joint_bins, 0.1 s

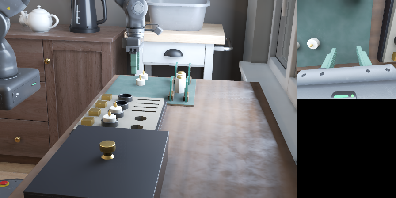R joints -23 44 89 -1 47 23, 544 130 106, 0 -1 -100, 1 -100 1, 50. Torso joints 435. Base. Camera 800 -1253 464, -14 94 -32, 99 15 1

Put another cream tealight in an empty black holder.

120 132 123 128 129 136 116 128 128 128 128
